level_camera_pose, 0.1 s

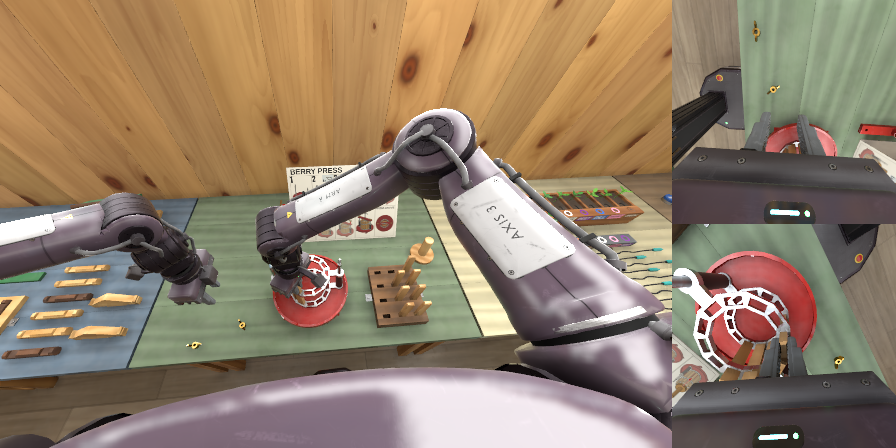R -111 616 253, 0 100 0, -43 0 -90, 9. L -313 555 215, 0 100 1, -7 -1 100, 34. Base. Camera 776, 0 79 62, 100 0 0
R472654313500600500457500410009 L422639304500600501493499600034 B500500500

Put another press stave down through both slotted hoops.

R472655313500600500457500410000
